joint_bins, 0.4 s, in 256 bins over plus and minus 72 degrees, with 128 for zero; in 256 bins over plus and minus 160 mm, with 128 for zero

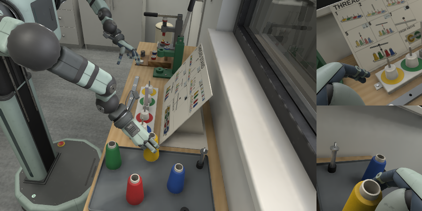R joints 106 40 35 110 37 51 33, 541 -278 859, 44 27 -86, 59 -80 5, 39, tips 12 13 104, 20 64 105, 5 65 105, -9 34 49. L joints 122 88 19 134 4 20 -65, 381 222 880, 6 -50 -86, -100 1 -7, 81, tips 13 11 103, 20 -89 104, 5 -89 105, -8 -34 56. Torso joints 756. Base. Camera 558 -787 1430, -1 78 -62, 100 6 7

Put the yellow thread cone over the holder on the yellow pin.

135 116 140 130 133 118 123 77 128 128 128 128 128 128 128 128 128 128 129 127 128 128 128 128 128 128 128 255 128 128 128 128 128 128 128 128 128 128 128 128 128 128 128 128
